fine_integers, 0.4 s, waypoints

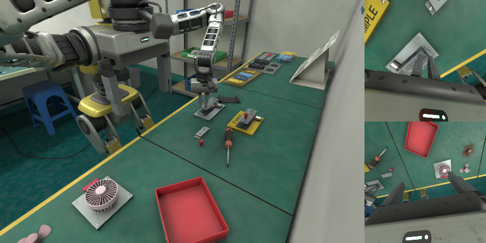R 453 -273 314, 0 0 -100, -7 -100 0, 110. L 361 166 55, 0 0 -100, -84 -54 0, 14. Base. Camera 709 -515 485, -46 68 -56, 83 55 -1
45268,-27335,31427,-31384,1083,-14,11000,36074,16623,5455,-27533,15107,37,1416,0,0,0

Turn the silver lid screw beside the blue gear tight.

45269,-27332,31429,-31384,1085,-12,11000,36088,16653,5447,-31171,3944,32,1343,-4,0,1
